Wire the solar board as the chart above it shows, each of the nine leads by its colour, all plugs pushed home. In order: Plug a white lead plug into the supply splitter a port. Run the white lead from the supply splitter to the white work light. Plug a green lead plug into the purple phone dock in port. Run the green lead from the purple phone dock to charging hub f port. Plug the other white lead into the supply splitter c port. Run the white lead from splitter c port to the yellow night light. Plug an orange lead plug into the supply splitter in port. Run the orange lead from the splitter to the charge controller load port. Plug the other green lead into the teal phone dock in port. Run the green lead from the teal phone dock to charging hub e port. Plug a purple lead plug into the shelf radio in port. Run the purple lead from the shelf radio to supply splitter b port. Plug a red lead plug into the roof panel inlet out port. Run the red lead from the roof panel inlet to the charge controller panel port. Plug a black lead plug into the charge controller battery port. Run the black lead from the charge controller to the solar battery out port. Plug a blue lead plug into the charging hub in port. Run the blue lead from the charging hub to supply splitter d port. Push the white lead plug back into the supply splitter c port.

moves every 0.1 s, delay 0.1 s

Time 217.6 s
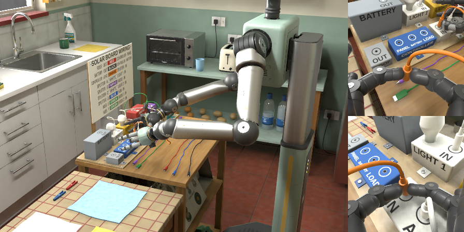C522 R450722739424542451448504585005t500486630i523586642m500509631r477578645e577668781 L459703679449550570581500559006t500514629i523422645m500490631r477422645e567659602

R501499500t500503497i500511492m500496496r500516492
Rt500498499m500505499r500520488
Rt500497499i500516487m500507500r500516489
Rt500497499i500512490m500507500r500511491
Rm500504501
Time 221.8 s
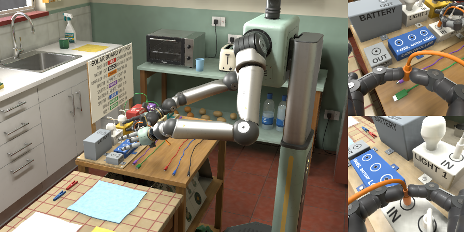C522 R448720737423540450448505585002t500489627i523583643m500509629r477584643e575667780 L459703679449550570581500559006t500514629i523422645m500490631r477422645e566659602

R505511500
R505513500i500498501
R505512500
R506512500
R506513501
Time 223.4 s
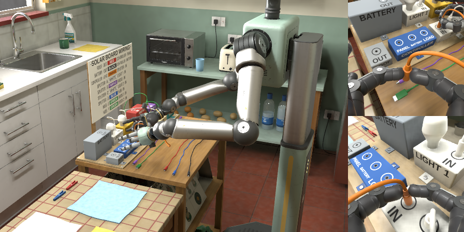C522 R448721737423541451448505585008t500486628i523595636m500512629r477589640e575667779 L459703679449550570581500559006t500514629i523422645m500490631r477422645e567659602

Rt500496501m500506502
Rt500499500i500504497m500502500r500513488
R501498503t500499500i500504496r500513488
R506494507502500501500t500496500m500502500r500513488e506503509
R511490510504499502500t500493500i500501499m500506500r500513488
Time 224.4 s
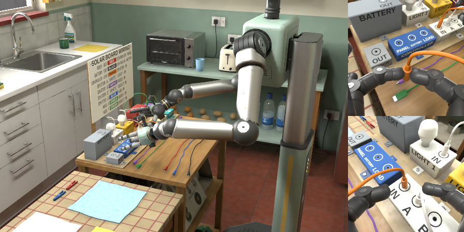C522 R457711743424549457447492584040t500471629i523603629m500528631r477604628e586672788 L459703679449550570581500559006t500514629i523422645m500490631r477422645e567659602

R518464512512499496500m500501500
R520474515514501500500r500500499
R523486517515503504500e520503519
R525492518516504505500e522502520
R524495519517504504500r500502498e520500520
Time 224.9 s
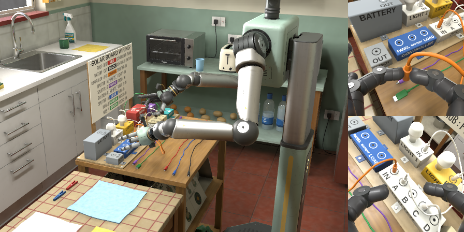C522 R468698751424559474449471581043t500469629i523602629m500529631r477600632e594673797 L459703679449550570581500559006t500514629i523422645m500490631r477422645e567659602

R522497520517504502500r500502498e515497519
R522499522517505501500e512495520
R522500524517505499500e508492522
R521502524517504497500r500502498
R521502525517504496500
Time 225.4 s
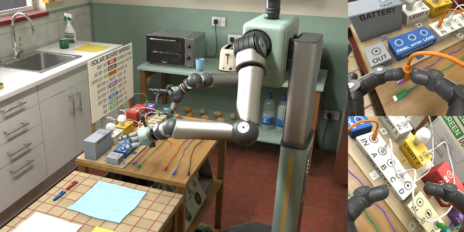C522 R480697764422562500456445571043t500469629i523602629m500529631r477598633e603671809 L459703679449550570581500559006t500514629i523422645m500490631r477422645e567659602

R521503526516504495500 L501499502
R520504527515504493500r500502498 L498500510501501501500
R521506529516504491500 L494501520501501502500
R520506529515503490500 L491502527501501502500
R519506530513502489500t500503500m500498500r500507494 L491503531502500501500
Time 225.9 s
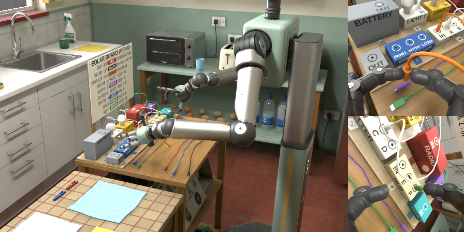C522 R491700780431568525452431555043t500469629i523602629m500529631r477596635e602663821 L457704685449548571581501558006t500514629i523422645m500490631r477422645e564661604

R519507531512502487500t500506500m500495500 L491504533502499501500
R519508530512501486500m500495500 L492504533502499501500
R517508530510500485500m500495500 L492504532502499501500t500493495m500510495
R517509531509500484500t500503500m500496500 L492505533502499501500t500494496m500509496
R515509530507500484500 L492506532502499502500t500494497m500510494
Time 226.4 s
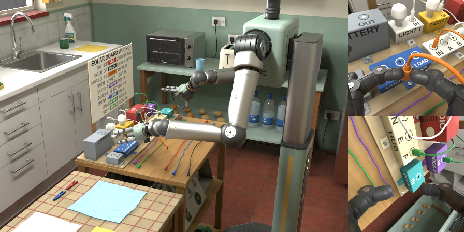C522 R501705797450576541435435541032t500474629i523602629m500524631r477601631e606664821 L451706702447545572581499559006t500514629i523422645m500490631r477422645e558669616

R513508530506499484500t500499499m500498499 L491508532502499502500
R512510530505498483500t500503497i500498501m500491496r500499500 L492509531502500502500
R511510529504497483500t500501500i500500499m500499500r500501499 L493510531503500502500t500493496m500511493
R509508523503497486500t500502499i500500499m500496499r500501499 L494510524503500502500m500510494
R506505516501498491500t500501501i500502498m500504502 L496508515502500502500m500511493
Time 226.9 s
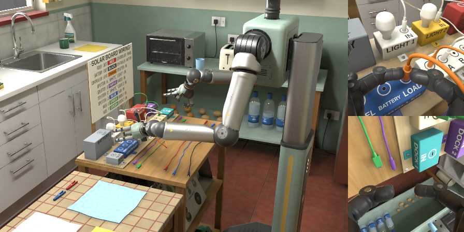C522 R508710813473584547417455532024t500476628i523599633m500518629r477599632e610671811 L446712719445539574580499560006t500514629i523422645m500490631r477422645e553675630

R503502509501499495500i500502498r500504496 L499504508501500502500t500494497m500510494
hold
R501499500
Ri500502498r500503498
hold
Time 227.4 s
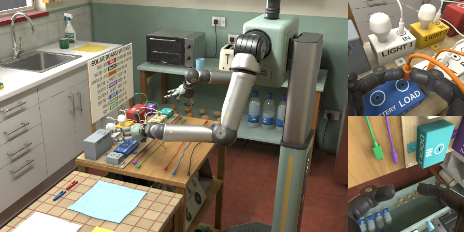C522 R509712816478585548413461531027t500477629i523597634m500521631r477600632e609672809 L445713722445537575580500559006t500514629i523422645m500490631r477422645e552676634

Rr500503497
Ri500504497
Rr500501499
hold
Ri500504496 L500500499498501498500t500493496m500512493
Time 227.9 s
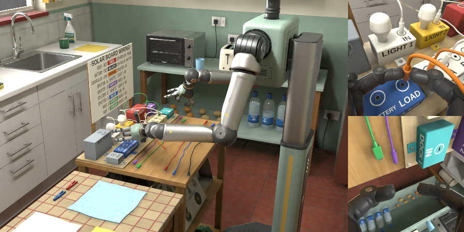C522 R508712816478585548413460531027t500477629i523598633m500522631r477603629e609672809 L445713722445537575580500559006t500514629i523422645m500490631r477422645e552676634

Ri500504496 L498502498494503496500
L497505498494504496500
L498508500496502497500t500492495m500513492
L500507501t500492496m500512493
L502502501500500500500
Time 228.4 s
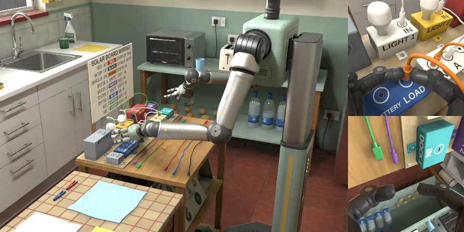C522 R508712816478585548413460531027t500477629i523599633m500522631r477603629e609672809 L444717722450546574583500556006t500514629i523422645m500490631r477422645e547674633

hold
hold
hold
hold
L501501501501499501500
L501503502502499502500
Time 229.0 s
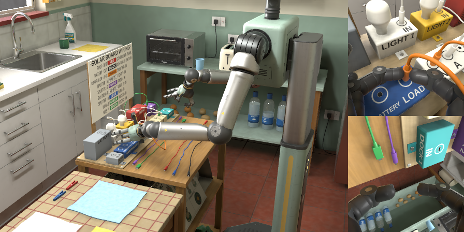C522 R508712816478585548413460531027t500477629i523599633m500522631r477603629e609672809 L444717722450545574583500556005t500513630i523422645m500490631r477422645e547674634

L501504502501499502500
L500502502
L501503501
L501503500t500491494m500515491
L502503500t500489493m500517489
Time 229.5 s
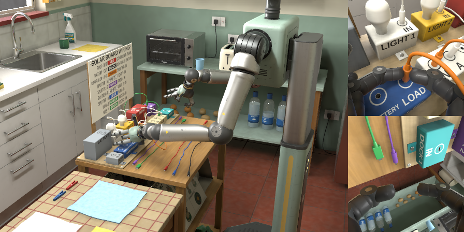C522 R509712816478585548413460531027t500477629i523599633m500522631r477603629e609672809 L444719723448543574582501558006t500513630i523422645m500490631r477422645e548675635

Lt500488492m500519487
Lt500487491m500521485
Lt500485490m500523483
Lt500485489m500524482
L501501499503500500500
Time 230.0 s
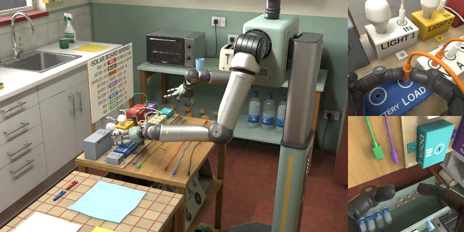C522 R509712816478585548413460531027t500477629i523599633m500522631r477603629e609672809 L444719723448543574582501558005t500513630i523422645m500490631r477422645e548675635

L501501498506500501500t500484489
L501502498505500501500
L501503499
L501505499
L501506500
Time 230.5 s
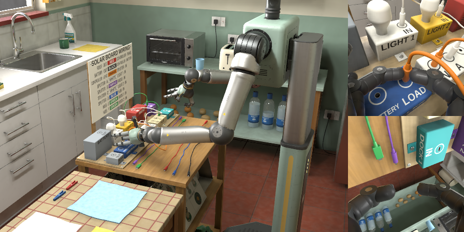C522 R509711816478585548413460531027t500477629i523599633m500522631r477603629e609672809 L444719722447537576582498557005t500513630i523422645m500490631r477422645e549676636

hold
hold
L502503499
L502503499
hold
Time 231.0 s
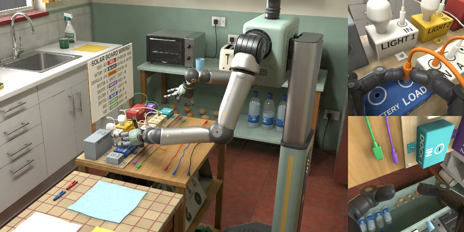C522 R509712816478585548413460531027t500477629i523599633m500522631r477603629e609672809 L443720722447537576582498557005t500513630i523422645m500491631r477422645e549676636

hold
L501501500t500485489m500522484
L501500500t500489493m500517490
L501499500t500496498m500506497
Lt500501500m500500501
Lm500499500
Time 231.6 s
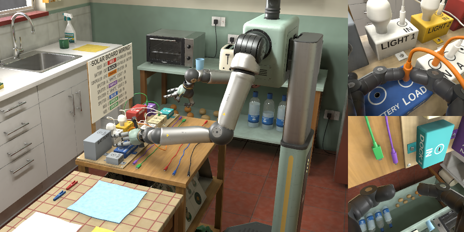C522 R508712816478585548413460531027t500477629i523599633m500522631r477603629e609672809 L443720722447538576582498557005t500514630i523422645m500491631r477422645e549676636

Lt500501500
Lt500502500m500498500
Lt500504500m500496500
Lt500505500m500495500
Lt500503500
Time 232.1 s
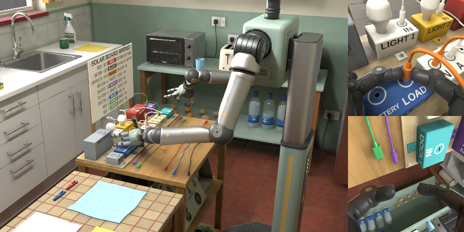C522 R509712816478585548413460531027t500477629i523599633m500522631r477603629e609672809 L443720722447538576582498557009t500516630i523422645m500489631r477422645e549676636

hold
hold
L500496500
L500493501500500501500
L499494503i500497499r500497499
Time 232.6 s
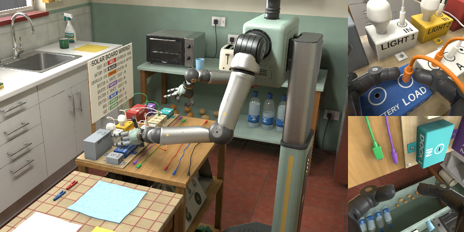C522 R508712816478585548413460531027t500477629i523599633m500522631r477603629e609672809 L443719722447538576582498557016t500518630i523422645m500485631r477422645e549676636

L499496503i500490495r500490495
L500497503t500499499i500484491r500486492
Li500485491r500486492
L501499500t500498499i500487491r500487491
Li500490492r500490492
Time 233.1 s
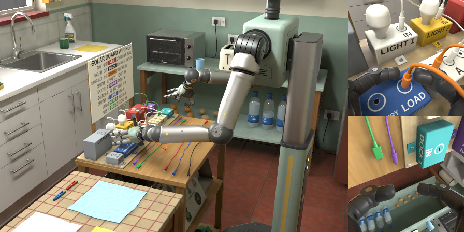C522 R508712816478585548413460531027t500477629i523599633m500522631r477603629e609672809 L443718724447537576582499557016t500518630i523408638m500485631r477409638e548676636

Li500493494r500492494
hold
hold
L502499501i500499499
Lt500498500i500499499m500503499
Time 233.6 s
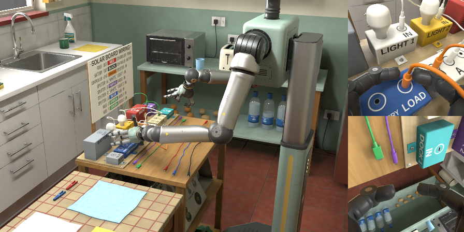C522 R508712816478585548413460531027t500477629i523599633m500522631r477603629e609672809 L443718724447537576582499557014t500517629i523398630m500485631r477398629e548676636

Lt500495500m500506499
hold
Lt500496500m500505500
Lt500499499m500502499
Lt500497497i500503503m500507496r500503502
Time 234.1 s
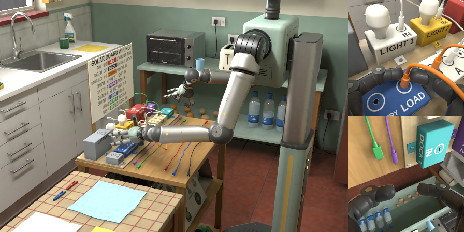C522 R509712816478585548413460531027t500477629i523599633m500522631r477603629e609672809 L443718724447537576582499557007t500514629i523398629m500489631r477398629e548676636

Lt500494496i500506505m500511494r500506505
Lt500493496i500506505m500512493r500506505
Li500506505r500506505
L500501500t500493496i500506505m500511494r500506505
L500502501t500492496i500507505m500512493r500507505
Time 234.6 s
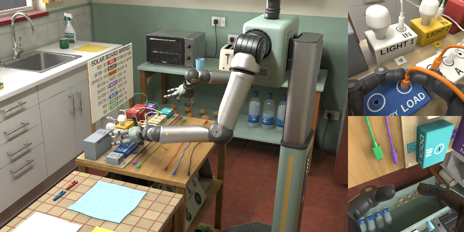C522 R509712816478585548413460531027t500477629i523599633m500522631r477603629e609672809 L443718724447537576582499557002t500512628i523404634m500492629r477405635e548676636

L501505500t500491495i500507505m500513492r500507505
L502507499i500507504
L502507499t500492496i500507504r500504503
hold
Li500506503m500513493r500501500
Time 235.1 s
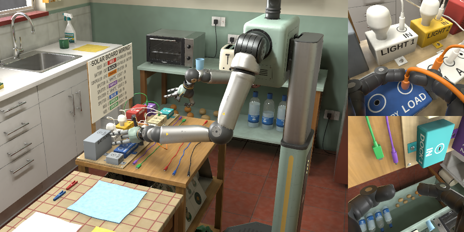C522 R509712816478585548413460531027t500477629i523599633m500522631r477603629e609672809 L442718724447537576582499557001t500511627i523414641m500493629r477412641e548676637

Li500506503r500499499
hold
Li500504502
L502507500
L501507501
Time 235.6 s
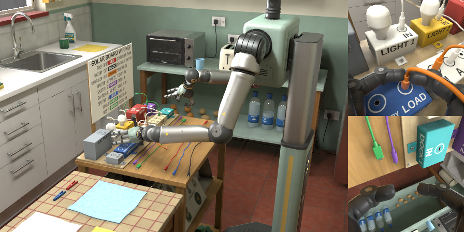C522 R509712816478585548413460531027t500477629i523599633m500522631r477603629e609672809 L442718724447537576582499557001t500511627i523421645m500493629r477416643e548676637

L500507503
L501508502
L502510500
L503511499
L503510499
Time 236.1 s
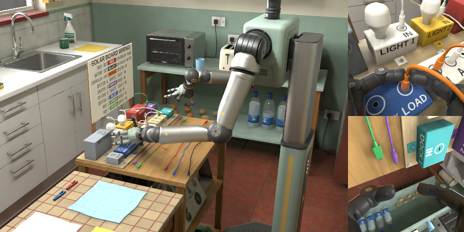C522 R509712816478585548413460531027t500477629i523599633m500522631r477603629e609672809 L442719725447537576582499557001t500511627i523422645m500493629r477416643e547676638

L504510499500500499500
L504512499
hold
L504512498
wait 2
L502506499e498498498
